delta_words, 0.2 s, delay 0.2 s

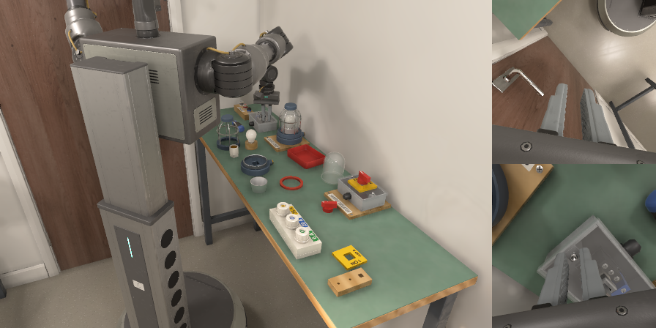R 82 671 1578, 1 100 0, -98 1 18, 15. L -390 284 1568, 0 100 0, -50 0 -87, 17. Base. Camera 1585, -1 50 87, 100 2 0

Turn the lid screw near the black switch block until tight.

R right 1 near 1 ccw 56 L down 1
